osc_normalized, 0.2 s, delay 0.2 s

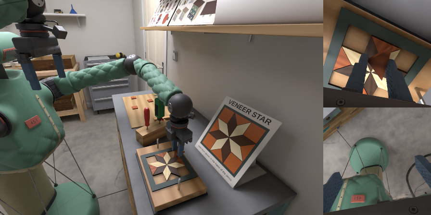R 429 -205 410, 0 0 -100, 0 -100 0, 110. L 839 -170 99, 0 0 -100, 55 -83 0, 28. Camera 783 -667 553, -2 89 -45, 100 2 0

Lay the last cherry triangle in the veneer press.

[0.000, -0.003, -0.001, 0.000, 0.000, 0.000, -1.00, -0.039, -0.155, -0.081, 0.003, 0.003, -0.107, 0.99]
